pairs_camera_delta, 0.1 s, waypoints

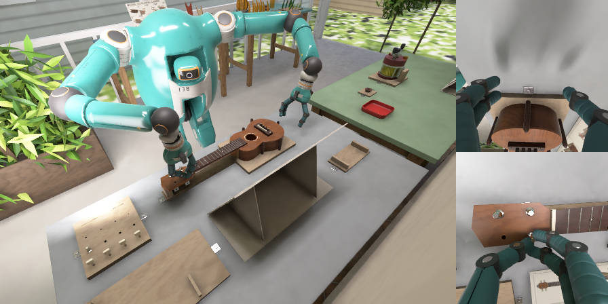R -143 73 750, 8 66 75, 79 -50 35, 0, tips 0 -6 144, 12 9 146, -12 -1 143. L 293 -155 1018, -21 82 54, 58 55 -60, 89, tips 0 54 145, 12 -53 147, -12 -53 147. Base. Camera 646, -3 -73 -68

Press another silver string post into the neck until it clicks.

R: position x=+0 y=+6 z=+6 rotation rx=-0.4 ry=-0.4 rz=-0.2 thumb thumb_x=+0 thumb_y=+20 thumb_z=-11 index index_x=+0 index_y=-24 index_z=-13 middle middle_x=+0 middle_y=-10 middle_z=-5 | L: position x=+1 y=+1 z=-1 rotation rx=-0.2 ry=+0.0 rz=+0.0 grip=-1 thumb thumb_x=+0 thumb_y=-1 thumb_z=+1 index index_x=+0 index_y=+0 index_z=+0 middle middle_x=+0 middle_y=+0 middle_z=+0 | base forward=+0 left=-1 turn_left=+0.0
